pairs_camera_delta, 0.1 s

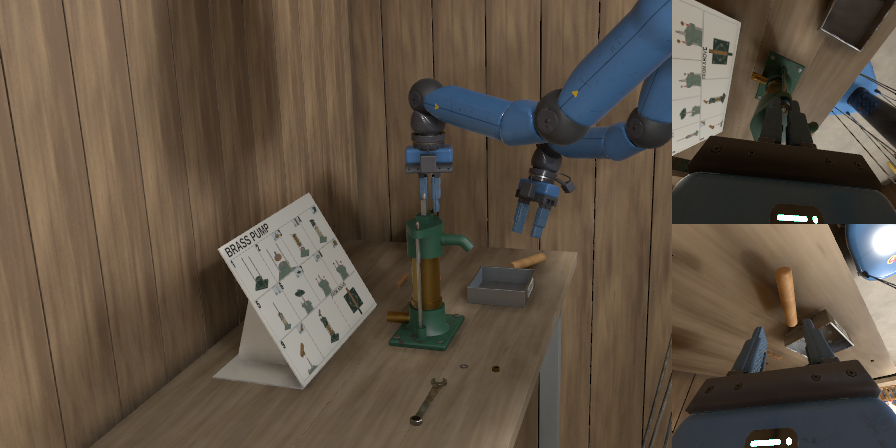R 471 16 2078, -26 96 5, 55 19 -81, 51. L 196 -39 1743, 6 96 28, 99 -1 -17, 12. Base. Camera 1497, -6 -96 -27

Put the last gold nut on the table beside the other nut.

R: position x=+0 y=+0 z=+0 | L: position x=+1 y=+0 z=-1 rotation rx=-1.5 ry=-23.5 rz=-6.7 grip=-3 | base forward=+0 left=+0 turn_left=+0.0
